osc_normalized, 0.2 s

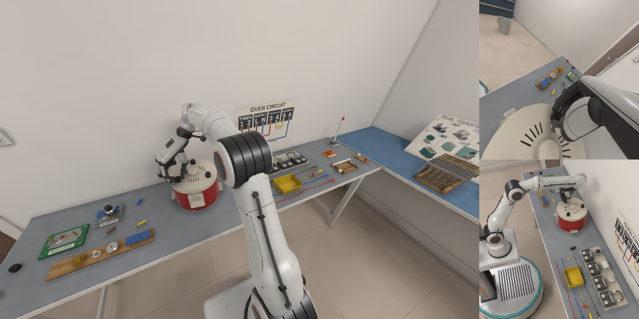R 611 182 177, -2 -1 -100, -22 97 0, 18, tips 21 46 176, 33 87 178, 9 86 177, -14 58 84, -30 58 75. Camera 22 124 682, 73 -30 -61, -38 -92 0

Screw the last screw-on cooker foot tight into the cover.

[-0.006, -0.001, -0.001, 0.003, -0.001, -0.454, 0.96, 0.005, 0.019, -0.007, -0.001, -0.006, -0.002, 0.000, -0.009, -0.007, -0.003, 0.002, -0.007, -0.002, 0.003, -0.006]
